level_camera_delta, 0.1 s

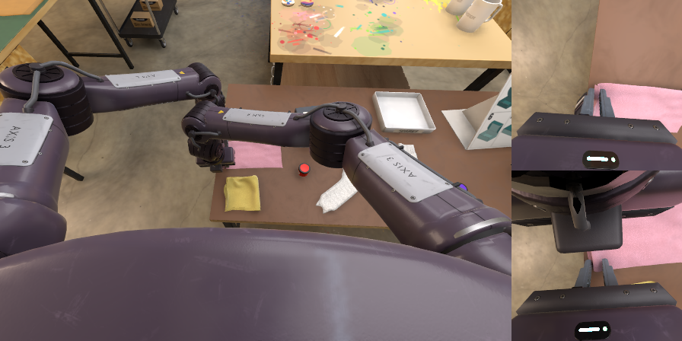R -114 641 346, 6 96 26, 100 -7 3, 20. L -117 643 431, 4 100 3, 100 -4 3, 10. Base. Camera 657, 0 89 45, 100 0 0

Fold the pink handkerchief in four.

R505503500500500497490 L501502499500500500497 B500500500
